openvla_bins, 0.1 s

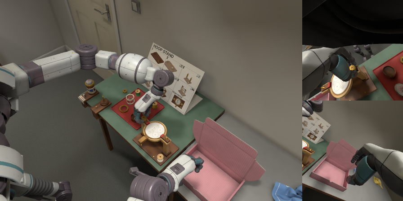R 134 277 872, 33 50 80, 69 -71 16, 56, tips 21 20 153, 30 96 155, 6 96 154. L -39 86 1241, 1 67 74, 76 -48 43, 18, tips 24 -39 153, 33 -76 154, 8 -79 155. Base. Camera 1164, -3 -66 -75

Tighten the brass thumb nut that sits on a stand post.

128 128 128 128 128 128 119 128 128 128 128 128 128 128 128 128 128 128 128 128 128 128 6 131 136 133 129 124 130 128 124 130 128 128 128
